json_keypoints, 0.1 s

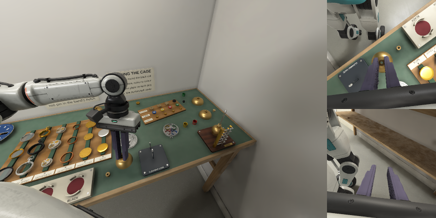R 243 -161 702, 13 88 -46, 99 -14 0, 30. L 298 250 961, -32 -7 -95, -21 98 0, 15. Base. Camera 149 31 1361, 72 28 -64, 36 -93 0
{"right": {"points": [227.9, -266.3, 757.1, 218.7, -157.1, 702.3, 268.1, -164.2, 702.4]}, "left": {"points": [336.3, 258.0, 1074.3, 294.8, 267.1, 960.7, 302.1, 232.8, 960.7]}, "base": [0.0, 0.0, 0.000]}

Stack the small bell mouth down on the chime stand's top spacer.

{"right": {"points": [228.1, -266.5, 757.0, 218.9, -157.2, 702.2, 268.2, -164.4, 702.3]}, "left": {"points": [359.8, 236.4, 1117.5, 319.6, 231.8, 1004.1, 326.7, 213.1, 1004.1]}}
